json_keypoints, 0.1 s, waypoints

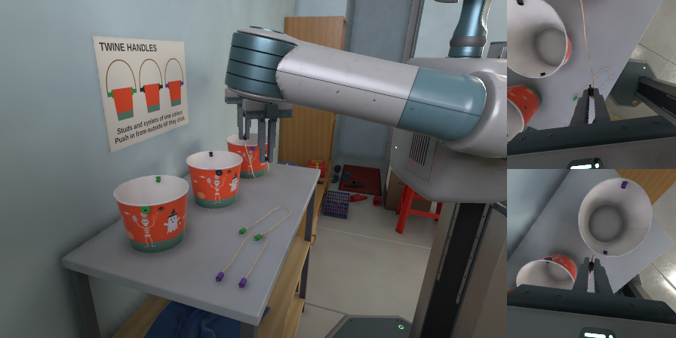R 534 -389 186, 0 1 -100, -97 -25 0, 12. L 465 -140 186, -1 1 -100, -97 -25 0, 12. Base. Camera 507 700 470, -1 -94 -35, -100 0 2
{"right": {"points": [534.3, -390.0, 305.9, 549.6, -385.1, 185.9, 518.5, -393.2, 185.9]}, "left": {"points": [465.3, -141.0, 306.4, 449.1, -144.4, 186.5, 480.1, -136.3, 186.4]}, "base": [0.0, 0.0, 0.000]}

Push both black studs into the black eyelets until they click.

{"right": {"points": [552.0, -399.2, 303.8, 561.7, -396.4, 183.8, 542.0, -401.6, 183.8]}, "left": {"points": [483.3, -149.9, 303.8, 472.8, -152.8, 183.9, 492.1, -147.7, 183.7]}}
